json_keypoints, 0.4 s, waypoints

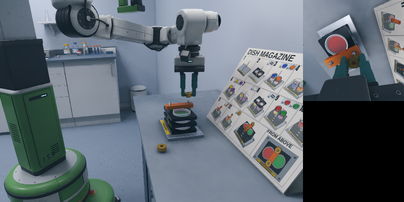R 682 123 135, 0 0 -100, 92 40 0, 26. Base. Camera 922 -524 333, -49 81 -31, 86 50 -4
{"arm": {"points": [682.6, 122.8, 254.7, 661.1, 113.3, 134.8, 703.3, 131.8, 134.6]}, "base": [0.0, 0.0, 0.000]}

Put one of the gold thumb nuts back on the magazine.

{"arm": {"points": [681.3, 125.1, 250.9, 664.9, 117.5, 130.9, 698.1, 132.4, 131.0]}, "base": [0.0, 0.1, 0.000]}
